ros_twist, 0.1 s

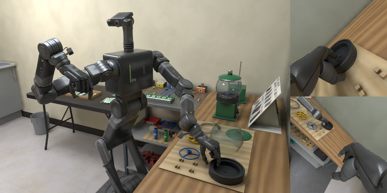R 262 -508 404, 0 0 -100, 88 48 0, 36, tips 15 12 125, 15 81 126, 6 44 74, -10 41 66, -21 39 60. L 645 -79 38, 27 1 -96, -96 -4 -27, 28, tips 15 -17 124, 15 -76 125, 7 -44 75, -10 -40 66, -21 -39 60. Base. Camera 1093 -967 718, -67 66 -33, 71 70 -2

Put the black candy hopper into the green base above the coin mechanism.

right_twist: {linear: {x: 0.000, y: 0.000, z: 0.000}, angular: {x: 0.00, y: 0.00, z: 0.00}}
right_gripper: {position: 0.036}
right_thumb: {thumb_x: 0.000, thumb_y: 0.000, thumb_z: 0.000}
right_index: {index_x: 0.000, index_y: 0.000, index_z: 0.000}
right_middle: {middle_x: 0.000, middle_y: 0.000, middle_z: 0.000}
right_ring: {ring_x: 0.000, ring_y: 0.000, ring_z: 0.000}
right_little: {little_x: 0.000, little_y: 0.000, little_z: 0.000}
left_twist: {linear: {x: 0.002, y: 0.000, z: -0.005}, angular: {x: 0.00, y: 0.00, z: 0.00}}
left_gripper: {position: 0.028}
left_thumb: {thumb_x: 0.000, thumb_y: 0.000, thumb_z: 0.000}
left_index: {index_x: 0.000, index_y: 0.000, index_z: 0.000}
left_middle: {middle_x: 0.000, middle_y: 0.000, middle_z: 0.000}
left_ring: {ring_x: 0.000, ring_y: 0.000, ring_z: 0.000}
left_little: {little_x: 0.000, little_y: 0.000, little_z: 0.000}
cmd_vel: {linear: {x: 0.000, y: 0.000}, angular: {z: 0.00}}
